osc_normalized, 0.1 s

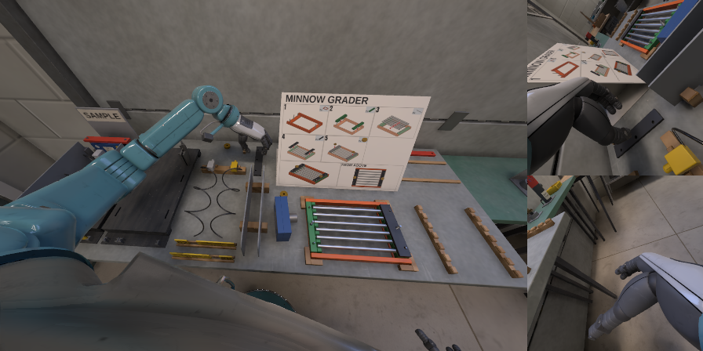R 212 -399 783, 84 22 -49, -1 -91 -42, 96, tips 15 -12 123, 21 106 124, 4 106 125. L 547 190 944, 17 -3 -98, -26 96 -7, 38, tips 15 -20 125, 24 -73 126, 7 -74 126. Base. Head 18 52. Camera 135 24 1369, 58 19 -79, 32 -95 0

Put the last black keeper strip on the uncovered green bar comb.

[0.000, 0.000, 0.000, 0.000, 0.000, 0.000, -1.00, 0.000, 0.000, 0.000, 0.000, 0.000, 0.000, 0.000, 0.000, 0.000, 0.057, 0.005, -0.060, 0.010, 0.087, -0.007, 0.21, 0.000, 0.000, 0.000, 0.000, 0.000, 0.000, 0.000, 0.000, 0.000, 0.000, 0.000, 0.000, 0.000, 0.000]
